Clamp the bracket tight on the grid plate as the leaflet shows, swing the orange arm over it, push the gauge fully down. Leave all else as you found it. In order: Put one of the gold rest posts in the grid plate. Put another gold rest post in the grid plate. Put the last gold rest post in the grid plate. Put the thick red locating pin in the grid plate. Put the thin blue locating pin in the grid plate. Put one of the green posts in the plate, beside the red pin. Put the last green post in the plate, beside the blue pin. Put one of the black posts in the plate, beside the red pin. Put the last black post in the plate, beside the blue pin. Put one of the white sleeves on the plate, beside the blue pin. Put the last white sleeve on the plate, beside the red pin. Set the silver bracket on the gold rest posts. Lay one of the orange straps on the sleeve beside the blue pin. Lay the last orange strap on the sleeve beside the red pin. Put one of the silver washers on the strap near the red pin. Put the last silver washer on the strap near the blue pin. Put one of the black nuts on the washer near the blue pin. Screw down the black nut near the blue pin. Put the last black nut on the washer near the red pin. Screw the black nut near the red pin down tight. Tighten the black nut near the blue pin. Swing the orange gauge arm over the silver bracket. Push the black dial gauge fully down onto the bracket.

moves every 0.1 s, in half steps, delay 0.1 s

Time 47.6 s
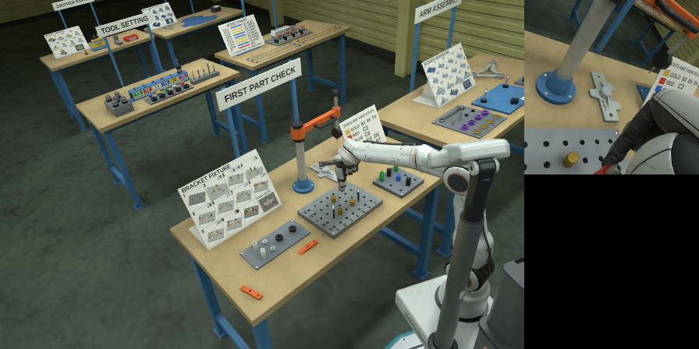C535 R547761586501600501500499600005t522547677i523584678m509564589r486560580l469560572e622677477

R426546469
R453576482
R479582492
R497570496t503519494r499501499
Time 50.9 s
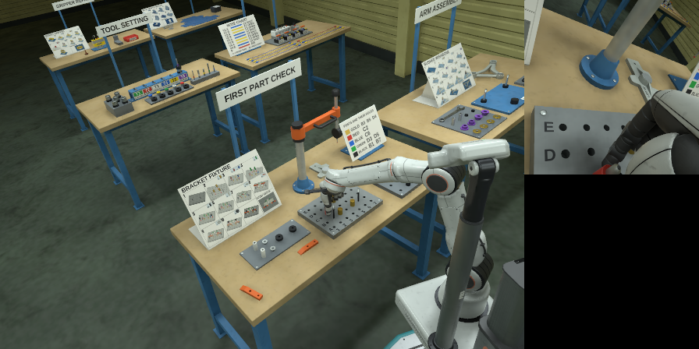C535 R533789580500600500499500600005t522547677i523584678m509564589r485561579l469560572e610681485

R503506499
R503498499
hold
hold
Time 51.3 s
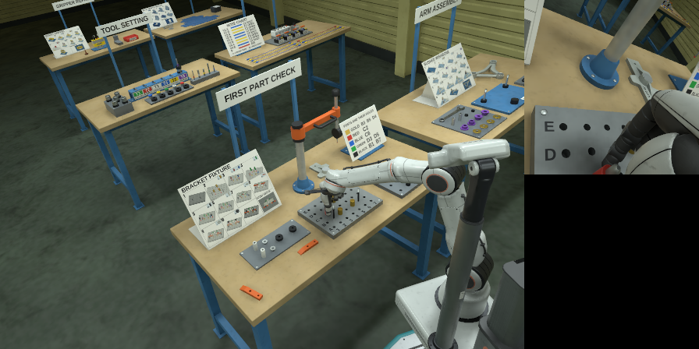C535 R533789580500600500499500600005t522547677i523584678m509564589r485561579l469560572e610681485

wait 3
Rt503518495i502482494r500501500
Rt502509498i501491498
Rt499500500i501500500r500500499l500500501
Rt499499500i500501500r500499500l500500501
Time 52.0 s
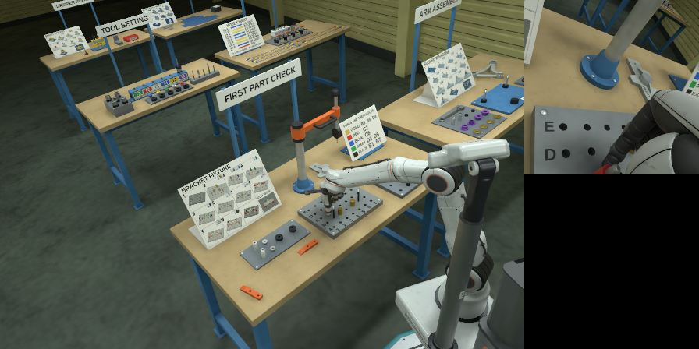C535 R533789580500600500499500600006t523547677i523584679m509564589r486561579l469560572e610681485

Rt500499500i500502500l501500500
Rt500498500i500502500l501500500
Rt500497500i500503500
Rt500491499i499509499m500501505r500498503l500499502
Rt499492499i498510499m500500507r500498509l501496505
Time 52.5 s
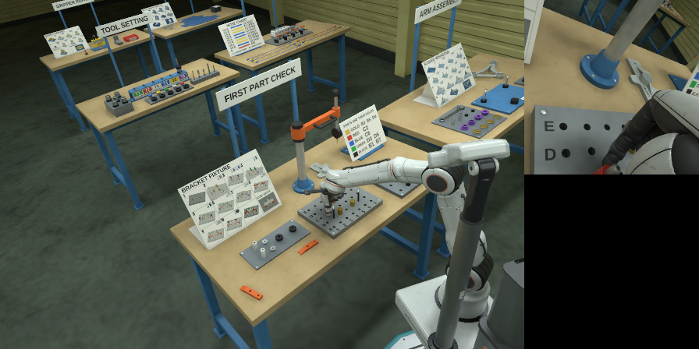C535 R533789580500600500499500600011t522543677i523587679m509564589r486560580l469560573e610681485

Rt499495500m500496508r500498507l502495506
Ri499503500m499498508r500499505l501498507
Rm499501505r500500503
Rm499502505r500500503l500501504
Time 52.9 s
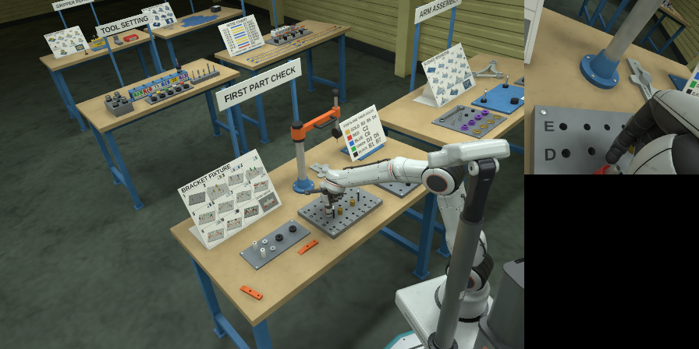C535 R533789580500600500499500600021t522536677i522597678m509561599r486557588l470555579e610681485

Rm500500503r500500503
Rm500499504r500500503l501500502
R503482499r500500503l501500502
R503458499m500500502
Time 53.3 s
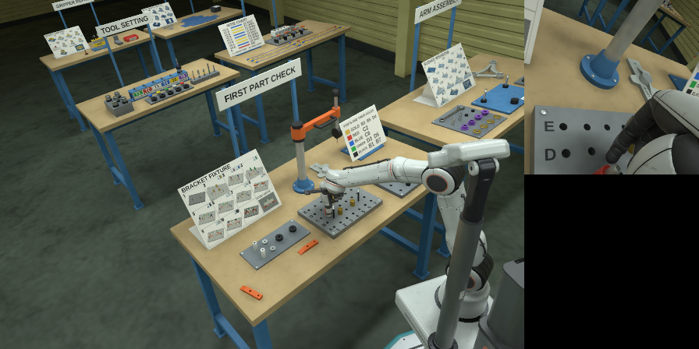C535 R533789580500600500499500600022t521536677i522597678m509562603r486557591l470556583e610681485

R506430501
R511412501
R530410512
R557432525
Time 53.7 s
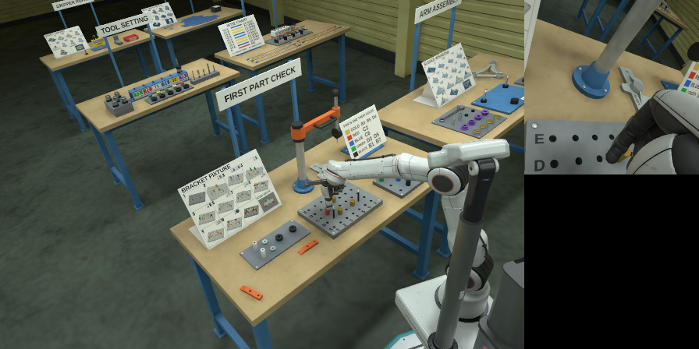C535 R534776581500600500499500600022t521536677i522597678m509562605r486557593l470556585e614680482

R581462539
R591484546
R596496549
R594498548
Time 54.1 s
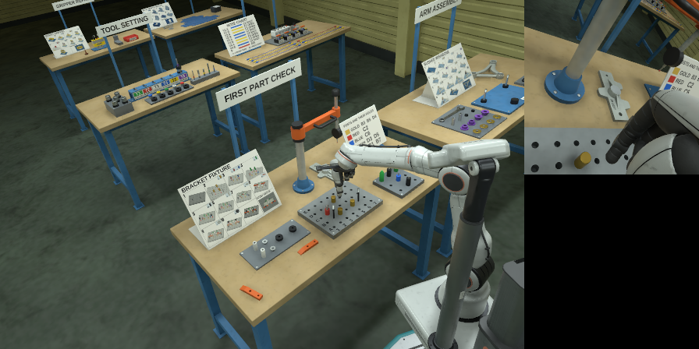C535 R551766590500600499499501600022t521536677i522597678m509562605r486557593l470556585e622678479

R595498546
R595498546503500499500
R597498547
R593498547
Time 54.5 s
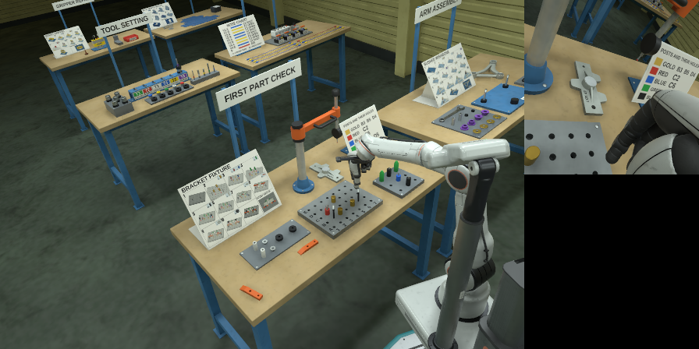C535 R572766601499600500499500600022t521536677i522597678m509562605r486557593l470556585e626677479

R594498548
R595498546
R595498546
R594498548
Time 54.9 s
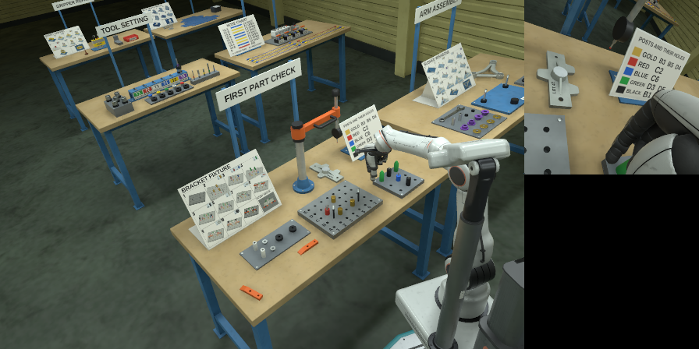C535 R589766610499600500499500600022t521536677i522597678m509562605r486557593l470556585e628678481

R593498547
R595498546
R594506546
R590518544
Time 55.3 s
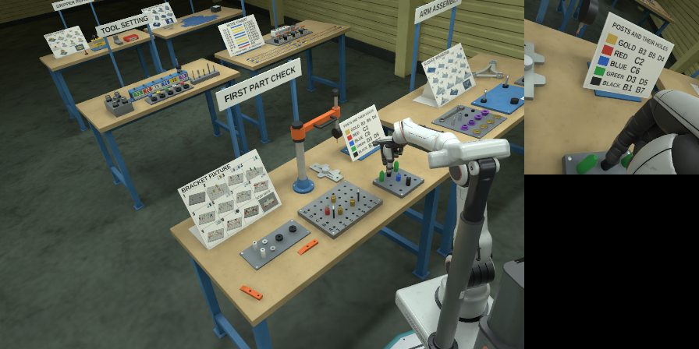C535 R609766620499600500499500600022t521536677i522597678m509562605r486557593l470556585e630679487

R568544533
R543574521
R518586509
R504576500
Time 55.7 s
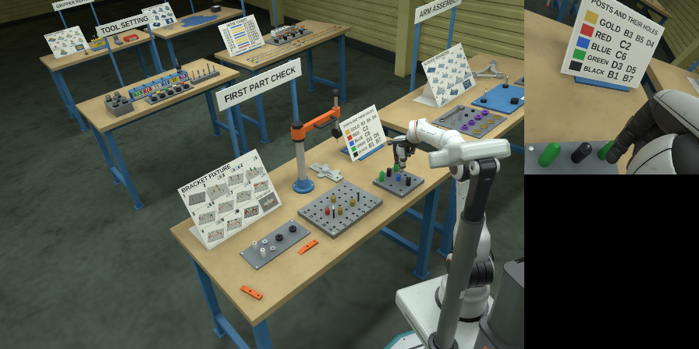C535 R624776628499600499499501600022t521536677i522597678m509562605r486557593l470556585e633682496

R499554497
R497536496
R499520497
hold
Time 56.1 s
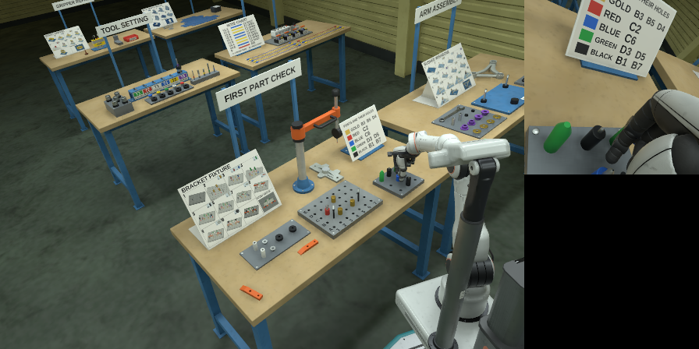C535 R625788629499600500499500600022t521536677i522597678m509562605r486557593l470556585e633683500

R499500497
hold
hold
R501498498
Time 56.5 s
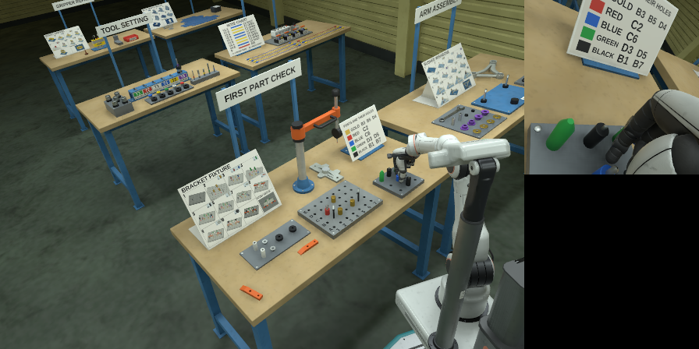C535 R625790629500600500499500600022t521536677i522597678m509562605r486557593l470556585e633683501

hold
R499498497
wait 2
R501498498501500498500t500502500
R499498497t500506500i500495500
hold
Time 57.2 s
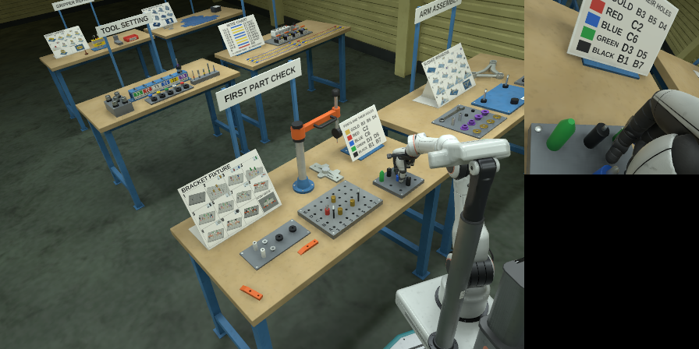C535 R625790628500600500499500600021t521537677i522597678m509562605r486557593l470556585e633683500

R500498496t500506500i500495500
Rt500505500i500495500
Rt500505500i500495500
Rt500505500i500495500
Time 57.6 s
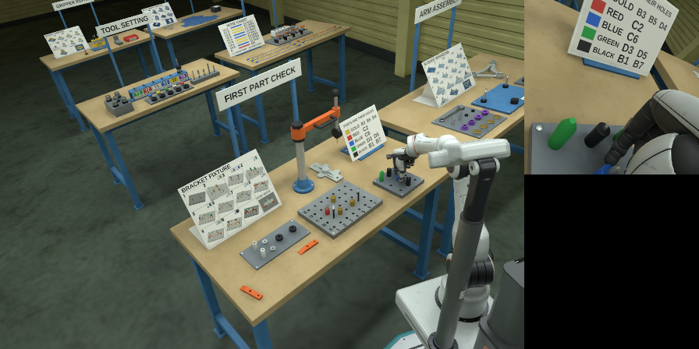C535 R625790628500600501499499600011t522544677i522592678m509562605r486557593l470556585e632683500

Rt499505500i500494500
Rt499500500i500495500
Rt500504499i500496499
Rt501512496i501490496m500500497r500500497l500500497
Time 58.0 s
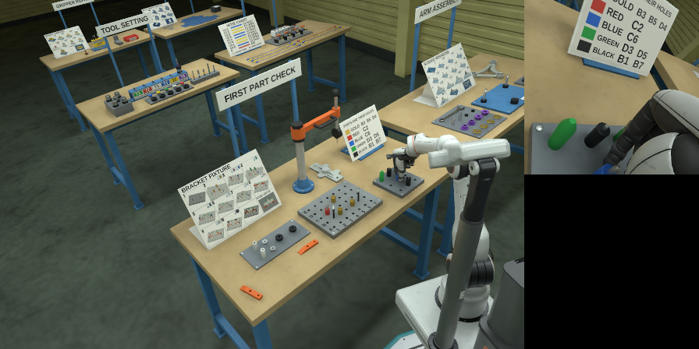C535 R625790628500600501499499600006t521546677i522587679m509562605r486557593l470556585e632683500

R501498498t502519494i503485495m500499495r500500496l501500496
R501490498t502521493i503483494m500500495r500500496
R499470497i503482494m500500495r500500496l501501496
R497448496500498500500t502519494m500500495r500500496
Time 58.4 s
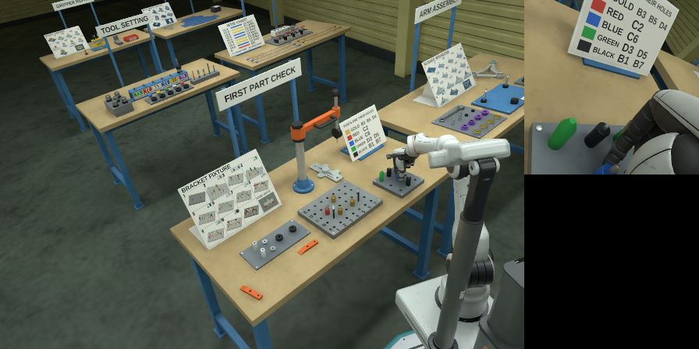C535 R625789628500600500499500600003t522549676i523586678m509562601r486557589l470556581e632683499

R484428492500490500500r500501496l501501497
R467422486500480500500m500500496r500501496l500501497
R444444477500466500500m500500496r500501496l500501497
R426474469498454499500
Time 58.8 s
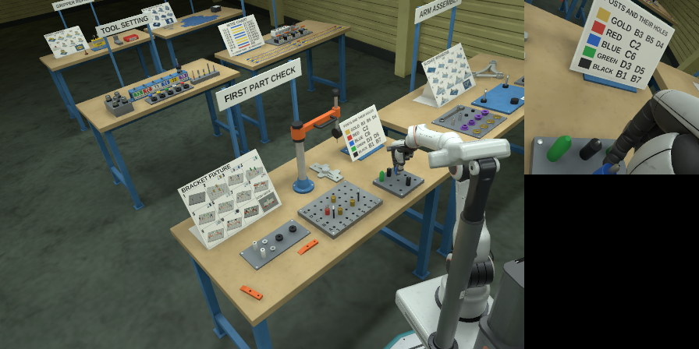C535 R620774626501600501489499599003t522549676i522586678m509562595r486558584l470557577e632681494

R416492466498448499500m500500496r499501497l500501497
R416496466499446502500
R415498465498446504500m500501497r499502498l500501497
R416500466498448504500
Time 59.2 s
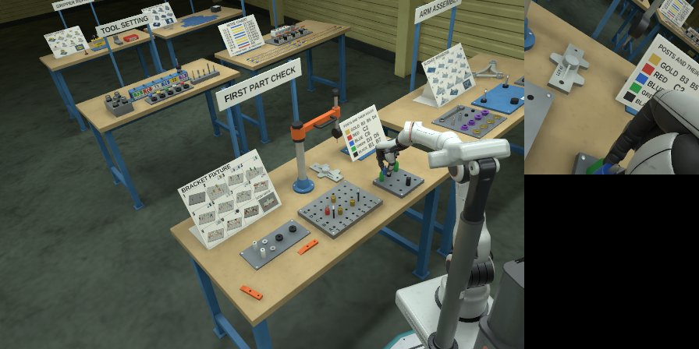C535 R604773620502600501457500590003t522549676i522586678m509562591r486559581l469559574e631680493

R415500465498448504500m500502498r500502499
R417500464499448502500
R417500464499448502500
R419500465498448504500
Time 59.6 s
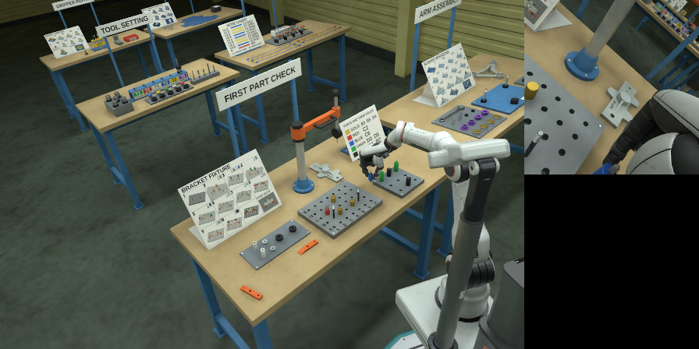C535 R586773613502600501426501567004t522549676i522586678m509564589r486560580l469559572e629681495

R418504467498448504500
R422512469498450504500
R443528475498464504500
R469542485496480503500
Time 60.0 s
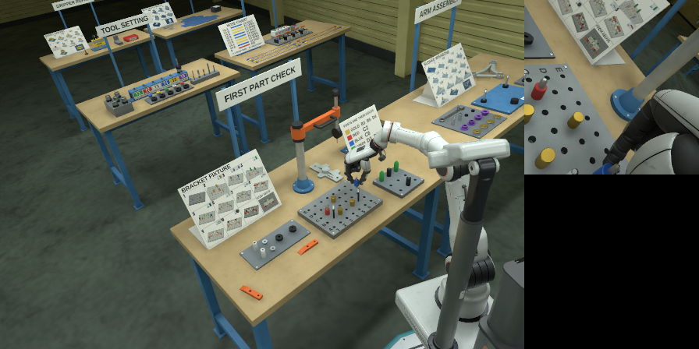C535 R567775606501600502405500531005t522549676i522586678m509564589r486561580l469559572e624685503

R488542492
R497530496499498502500
R503512499
R503502499
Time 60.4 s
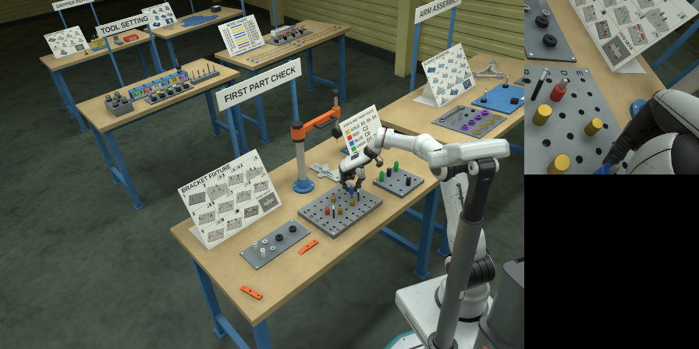C535 R564782605500600500403500525005t522549676i522586678m509564589r486561580l469559572e623686506

hold
hold
R501500498
R503502499
R503504499
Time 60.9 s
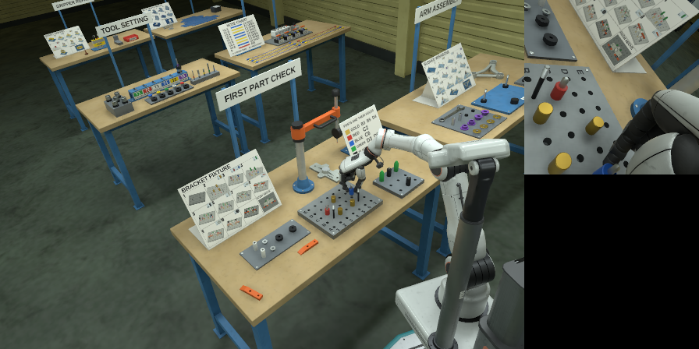C535 R564783605500600500403500525005t522549676i522586678m509564589r486561580l469559572e623687506

R503504499
R501504498
R501506498
R501508498
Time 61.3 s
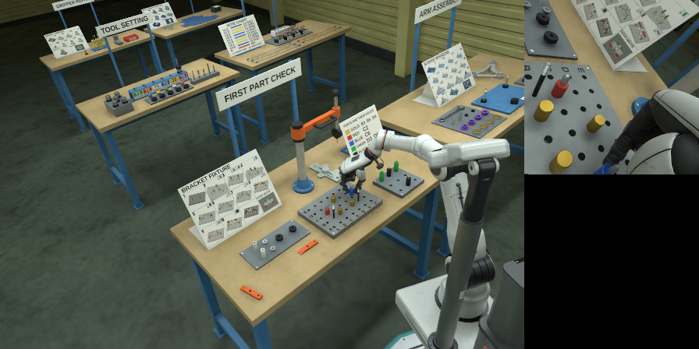C535 R564785605500600500403500525005t522549676i522586678m509564589r486561580l469559572e623687506

R501508498
R503508499
R503510499
R501510498
